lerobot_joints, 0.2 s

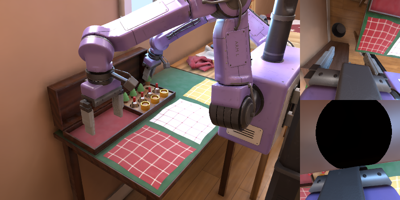R joints 128 6 30 80 -35 -49 57, 637 -109 87, 33 0 -94, 0 -100 0, 29. L joints 170 -11 -51 113 40 -82 -32, 329 476 268, 0 0 -100, 0 -100 0, 94. Torso joints 650. Base. Camera -137 888 692, 52 -69 -51, -79 -61 0
{"right_j1.pos": 127.9, "right_j2.pos": 5.9, "right_j3.pos": 29.9, "right_j4.pos": 80.1, "right_j5.pos": -35.0, "right_j6.pos": -49.3, "right_j7.pos": 57.0, "right_grip.pos": 31, "left_j1.pos": 169.8, "left_j2.pos": -11.2, "left_j3.pos": -50.8, "left_j4.pos": 113.1, "left_j5.pos": 39.7, "left_j6.pos": -82.5, "left_j7.pos": -32.1, "left_grip.pos": 100, "t1.pos": 649.9, "forward.pos": 0.0, "left.pos": 0.0, "turn_left.pos": 0.0}

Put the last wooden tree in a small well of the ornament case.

{"right_j1.pos": 126.5, "right_j2.pos": 5.3, "right_j3.pos": 29.1, "right_j4.pos": 80.0, "right_j5.pos": -36.0, "right_j6.pos": -47.2, "right_j7.pos": 57.0, "right_grip.pos": 29, "left_j1.pos": 169.7, "left_j2.pos": -11.1, "left_j3.pos": -50.8, "left_j4.pos": 113.1, "left_j5.pos": 39.7, "left_j6.pos": -82.5, "left_j7.pos": -32.1, "left_grip.pos": 100, "t1.pos": 650.0, "forward.pos": 0.0, "left.pos": 0.0, "turn_left.pos": 0.0}
